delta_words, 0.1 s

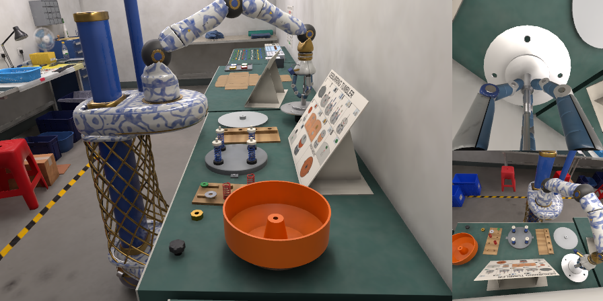R 315 386 1430, -1 100 0, -19 0 98, 15, tips 0 -16 147, 13 7 147, -14 9 146. Base. Camera 506, -2 40 91, 100 6 0

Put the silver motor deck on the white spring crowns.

R up 10 tipaway 0 open 3t500526485i468481475m529482477 B500500500
